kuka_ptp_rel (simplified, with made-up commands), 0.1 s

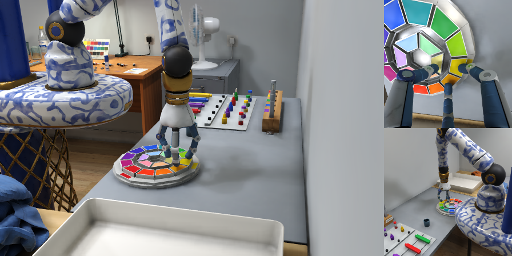R joints -3 46 -29 115 41 31 -36, 441 -147 829, -3 1 -100, 94 -34 -3, 44, tips 0 -29 147, 26 16 148, -26 16 148. Torso joints 574. Base. Camera 717 -1038 1253, -24 91 -35, 97 25 -1

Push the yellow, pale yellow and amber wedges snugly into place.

PTP_REL {A1 0.57, A2 -1.06, A3 0.59, A4 1.58, A5 0.56, A6 -1.62, A7 -1.21}
GRIP(44.9)
SET_index({index_x 0.2, index_y -1.1, index_z -1.2})
